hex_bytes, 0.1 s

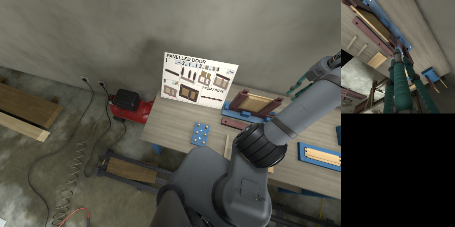R 596 615 371, -1 100 -1, 29 2 96, 30. Base. Camera 1720, 0 91 41, 100 0 0

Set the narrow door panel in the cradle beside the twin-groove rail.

7F378982D7D38A48A6C3D800800800
